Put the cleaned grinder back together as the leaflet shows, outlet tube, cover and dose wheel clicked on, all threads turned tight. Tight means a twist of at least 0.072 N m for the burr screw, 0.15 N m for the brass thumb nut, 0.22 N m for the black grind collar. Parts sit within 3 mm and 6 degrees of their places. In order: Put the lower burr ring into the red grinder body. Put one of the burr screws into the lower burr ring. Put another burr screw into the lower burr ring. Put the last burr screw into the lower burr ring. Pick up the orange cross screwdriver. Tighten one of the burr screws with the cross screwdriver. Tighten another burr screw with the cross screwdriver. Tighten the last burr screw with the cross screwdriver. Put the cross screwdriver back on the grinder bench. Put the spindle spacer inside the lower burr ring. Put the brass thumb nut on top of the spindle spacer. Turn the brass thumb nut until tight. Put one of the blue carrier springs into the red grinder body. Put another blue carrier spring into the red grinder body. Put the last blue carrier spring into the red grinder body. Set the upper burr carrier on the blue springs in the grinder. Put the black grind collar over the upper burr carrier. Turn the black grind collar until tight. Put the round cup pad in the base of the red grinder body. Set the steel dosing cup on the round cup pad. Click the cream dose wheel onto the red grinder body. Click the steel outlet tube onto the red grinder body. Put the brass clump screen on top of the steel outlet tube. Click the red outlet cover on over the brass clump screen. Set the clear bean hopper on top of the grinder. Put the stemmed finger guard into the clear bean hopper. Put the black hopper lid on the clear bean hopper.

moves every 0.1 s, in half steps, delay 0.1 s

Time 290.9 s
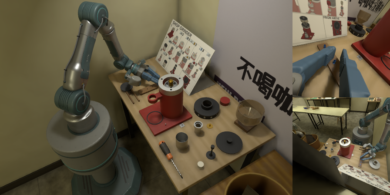C547 R493734501585543470469496405017e425617493

hold
R501496496
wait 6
R502506501500500500496
R507516504
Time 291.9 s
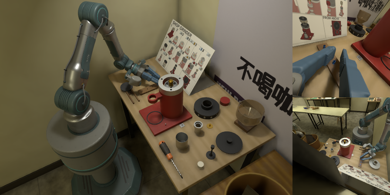C547 R494734501585543470469496405017e425617492

R508526506
R503528503
R500520500
R500510500
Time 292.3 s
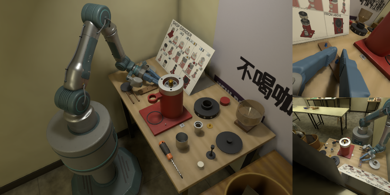C547 R495739502585543470468496405013e427621496

R500502500
hold
hold
R500500498502500501494
R500498498
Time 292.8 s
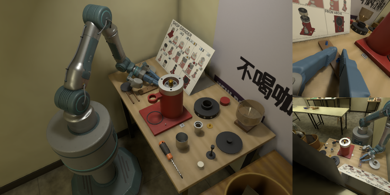C547 R495740503585543470468496405013e427622497

hold
R500498498500498500497
hold
R500498498500500500500
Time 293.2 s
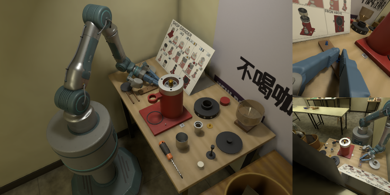C547 R495740503585544471469497405006e427622496

hold
hold
R500484498
R501464496
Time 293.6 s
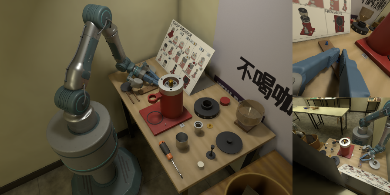C547 R495740503585544470469496405006e427622496

R505430486500506500500
R510404475500510500500
R518380463500516500500
R524370450499520498500
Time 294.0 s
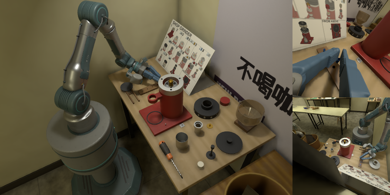C547 R497726500583544467465496406006e423609484

R528368441499526498500
R534374433499528498500
R539380425499528498500
R543390415499528498500
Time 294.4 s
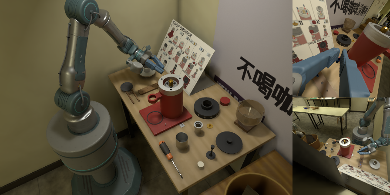C547 R503701488577544453449496414006e419598466

R551402405499528498500
R555416398499528498500
R557440393499524498500
R555464393499520498500
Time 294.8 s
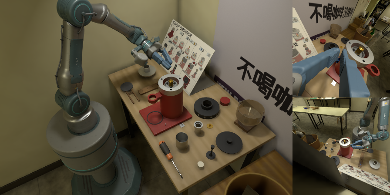C547 R512684472568544441436496423006e419594457

R548492411499514498500
R534508434499510498500
R518512463
R508508482
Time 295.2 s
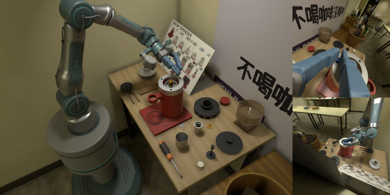C547 R522681453560544434427496431006e424594451

R502502493
hold
hold
hold
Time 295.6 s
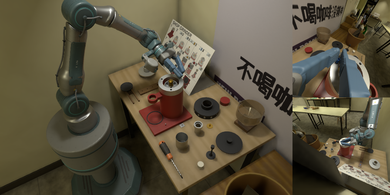C547 R523682451561544433427496431006e424594451

hold
hold
R497500500
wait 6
R500502500501500501500
R501506499501500504500
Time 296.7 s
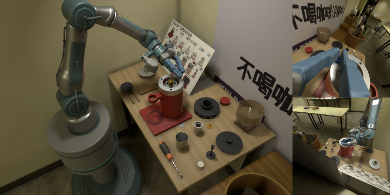C547 R523682452561544433427496431006e424594451

R501508499
R500508497
R499510498
R499510498
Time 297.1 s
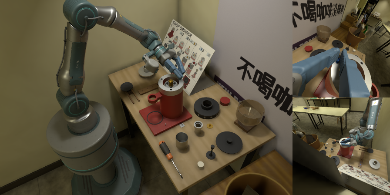C547 R523684452560545434427495431006e425595452

hold
hold
R497500500500500500506
hold
hold
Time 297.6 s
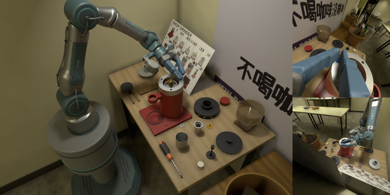C547 R524685452560545433427495431006e426595452

hold
hold
hold
R496488498
R494476502
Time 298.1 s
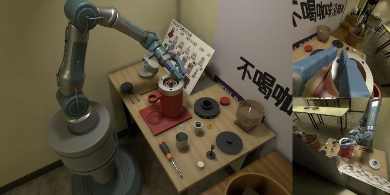C547 R524685452560544433427495431012e426595452

R485458526500494500500
R475458558500486500500
R463492587500476500500
R458540603500470500503
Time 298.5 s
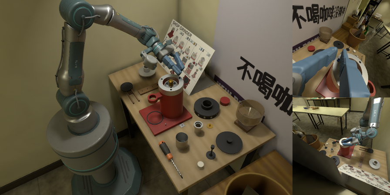C547 R521679457563545436430495428012e421593451

R460580602500464500503
R463596596502460499500
R465604587502456499500
R468608583502456499500
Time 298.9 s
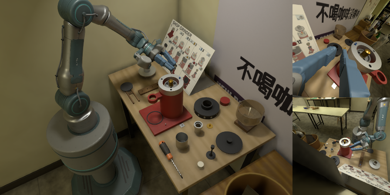C547 R513691477576544452449495414015e420595459

R468612578503456501500
R468616576502458501500
R470614570502462502500
R474608565502468500500
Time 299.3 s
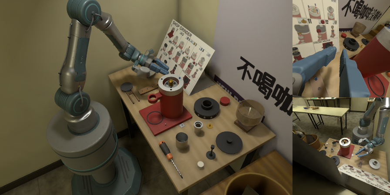C547 R506716496588543479479496402015e426605476

R479588550502478500500
R482566535502484502500
R488538518
R494518508500494502500
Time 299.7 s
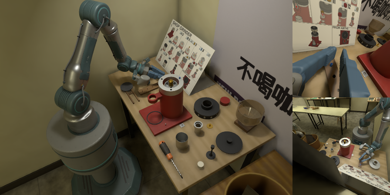C547 R503731505590543491492496400015e429613486

R498504504
hold
hold
hold
hold
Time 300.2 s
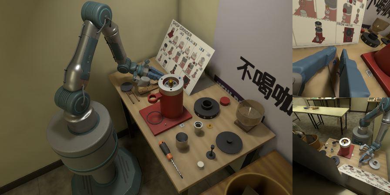C547 R502734506590544494495496400015e430615488

R500498496
hold
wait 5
R504506502502500500497
R508516504
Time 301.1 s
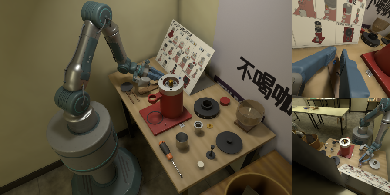C547 R502734506590544493495496400015e430615487

R508526504
R502526504
R500520502
R498510502
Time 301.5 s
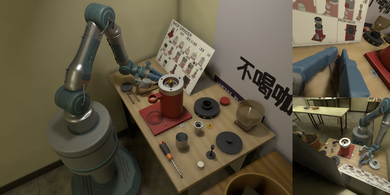C547 R504739507590544494494497400012e432619490

hold
R498500498500500500500
hold
hold
R498500498500500500495
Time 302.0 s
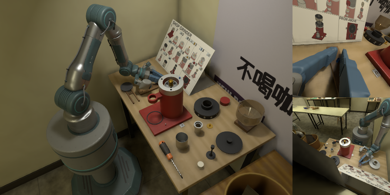C547 R504740508590544494494497400012e433620492

R498498498
hold
hold
R498498498500500500497
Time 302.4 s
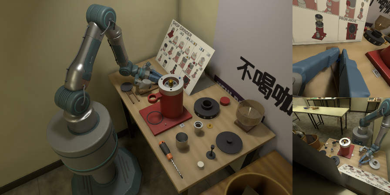C547 R504740508590543494494497400007e433621492

hold
hold
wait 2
R500484498
R500466494500502502500
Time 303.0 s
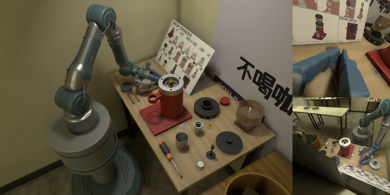C547 R503740508590543494494497400006e433621492

R498436482500508500500
R497414466500516500500
R496394450500526500500
R499384438500532500500
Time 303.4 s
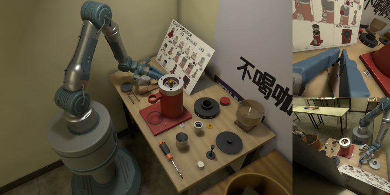C547 R503730505589544489489496401006e429612485

R497382428500538500500
R496386422500542500500
R496390415500546498500
R496396410499546498500
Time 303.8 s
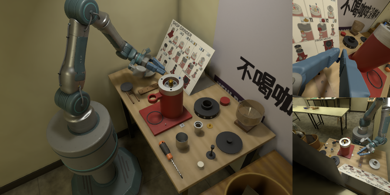C547 R503705489582544465463497407006e418597466

R494402402499544498500
R494408395499542498500
R494422392499538498500
R494442394499532498500
